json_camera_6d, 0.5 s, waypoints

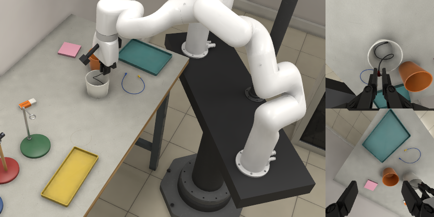R -145 -386 1659, -10 68 73, 27 72 -63, 89. L -212 -152 1582, -14 66 73, -66 -61 43, 10. Camera 1198, 10 -68 -73
{"right": {"position": [-0.145, -0.386, 1.659], "rotation": [0.956, -0.135, 0.260, 0.274, 0.723, -0.634], "gripper": 0.089}, "left": {"position": [-0.212, -0.152, 1.582], "rotation": [-0.739, 0.426, -0.522, -0.660, -0.614, 0.433], "gripper": 0.010}}

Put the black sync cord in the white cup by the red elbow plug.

{"right": {"position": [-0.145, -0.386, 1.659], "rotation": [0.956, -0.135, 0.260, 0.274, 0.723, -0.634], "gripper": 0.089}, "left": {"position": [-0.230, -0.131, 1.591], "rotation": [-0.248, 0.691, -0.679, -0.963, -0.252, 0.095], "gripper": 0.000}}
